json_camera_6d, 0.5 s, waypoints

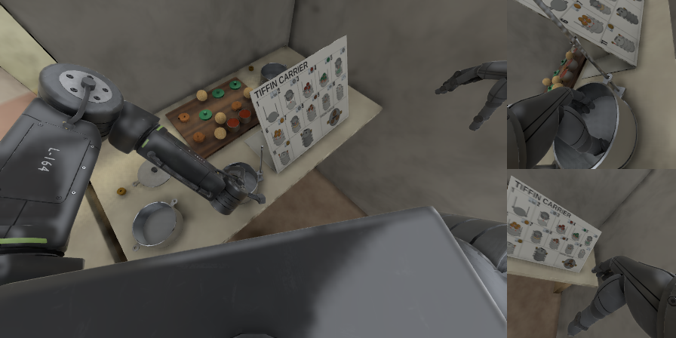R 411 -126 374, 0 46 89, -17 -87 45, 81, tips 13 -11 103, 18 89 104, 3 90 105, -11 90 102, -24 88 86. L -45 52 621, -2 45 89, -3 89 -45, 56, tips 13 -5 105, 20 -74 106, 5 -73 105, -8 -34 55, -18 -33 50. Base. Camera 612, 0 -46 -89
{"right": {"position": [0.411, -0.126, 0.374], "rotation": [-0.985, 0.155, -0.080, -0.174, -0.875, 0.452], "gripper": 0.081, "thumb": [0.013, -0.011, 0.103], "index": [0.018, 0.089, 0.104], "middle": [0.003, 0.090, 0.105], "ring": [-0.011, 0.090, 0.102], "little": [-0.024, 0.088, 0.086]}, "left": {"position": [-0.045, 0.052, 0.621], "rotation": [1.000, 0.031, 0.005, -0.025, 0.891, -0.454], "gripper": 0.056, "thumb": [0.013, -0.005, 0.105], "index": [0.020, -0.074, 0.106], "middle": [0.005, -0.073, 0.105], "ring": [-0.008, -0.034, 0.055], "little": [-0.018, -0.033, 0.050]}, "base": [0.000, 0.000, 0.000]}

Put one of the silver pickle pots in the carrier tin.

{"right": {"position": [0.411, -0.125, 0.374], "rotation": [-0.985, 0.154, -0.080, -0.174, -0.875, 0.452], "gripper": 0.081, "thumb": [0.013, -0.011, 0.103], "index": [0.018, 0.089, 0.104], "middle": [0.003, 0.090, 0.105], "ring": [-0.011, 0.090, 0.102], "little": [-0.024, 0.088, 0.086]}, "left": {"position": [-0.048, 0.013, 0.582], "rotation": [0.999, 0.036, 0.001, -0.032, 0.892, -0.451], "gripper": 0.056, "thumb": [0.013, -0.005, 0.105], "index": [0.020, -0.074, 0.105], "middle": [0.005, -0.073, 0.105], "ring": [-0.009, -0.033, 0.056], "little": [-0.018, -0.033, 0.049]}, "base": [0.000, 0.000, 0.000]}
